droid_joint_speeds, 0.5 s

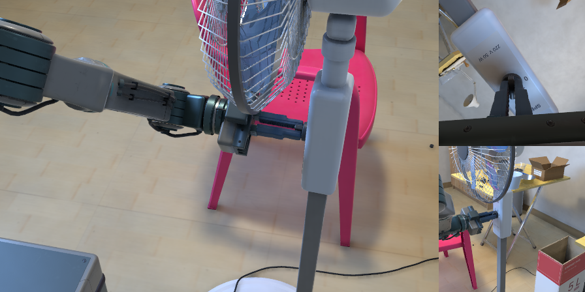R joints 114 80 49 100 -6 -78 -17, 152 -700 840, -6 -100 -1, 87 -6 50, 8. Torso joints 485. Camera -596 -752 1479, 72 18 -67, 22 -98 -2

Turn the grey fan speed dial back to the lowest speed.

[-0.37, -0.29, -0.53, -0.01, 0.26, -0.01, -1.13, 1.00, 0.003]
